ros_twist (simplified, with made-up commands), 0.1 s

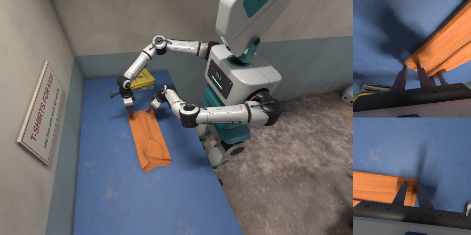R 570 -241 23, 0 0 -100, 5 -100 0, 32. L 440 -247 27, 38 -36 -85, 68 73 0, 32. Base. Camera 570 531 858, -26 -60 -76, -94 32 8

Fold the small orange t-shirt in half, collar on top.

right_twist: {linear: {x: 0.000, y: 0.000, z: 0.000}, angular: {x: 0.00, y: 0.00, z: 0.00}}
right_gripper: {position: 0.032}
left_twist: {linear: {x: 0.000, y: 0.000, z: 0.000}, angular: {x: 0.00, y: 0.00, z: 0.00}}
left_gripper: {position: 0.032}
cmd_vel: {linear: {x: 0.000, y: 0.000}, angular: {z: 0.00}}
